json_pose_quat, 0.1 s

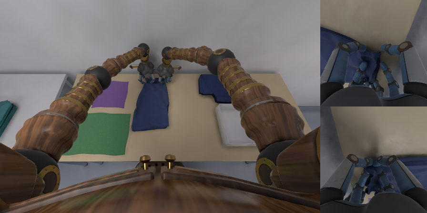R 816 -60 826, -1 5 -100, -74 67 4, 9, tips 0 -13 174, 8 -2 171, -1 15 174, -13 0 174. L 826 84 839, -5 -1 -100, 67 74 -4, 68, tips 0 44 179, 44 0 179, 0 -44 179, -44 0 179. Base. Camera 105 -2 1705, 46 -1 -89, -3 -100 0
{"right": {"position": [0.816, -0.060, 0.826], "rotation": [0.007, -0.407, 0.913, 0.027], "gripper": 0.009, "thumb": [0.000, -0.013, 0.174], "index": [0.008, -0.002, 0.171], "middle": [-0.001, 0.015, 0.174], "ring": [-0.013, 0.000, 0.174]}, "left": {"position": [0.826, 0.084, 0.839], "rotation": [0.024, -0.357, -0.934, 0.012], "gripper": 0.068, "thumb": [0.000, 0.044, 0.179], "index": [0.044, 0.000, 0.179], "middle": [0.000, -0.044, 0.179], "ring": [-0.044, 0.000, 0.179]}, "base": [0.000, 0.000, 0.000]}

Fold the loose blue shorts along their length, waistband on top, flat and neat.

{"right": {"gripper": 0.000, "thumb": [0.000, 0.004, 0.161], "index": [-0.014, 0.000, 0.154], "middle": [0.000, -0.016, 0.152], "ring": [0.017, 0.000, 0.152]}, "left": {"position": [0.827, 0.084, 0.832], "thumb": [0.000, 0.043, 0.179]}}
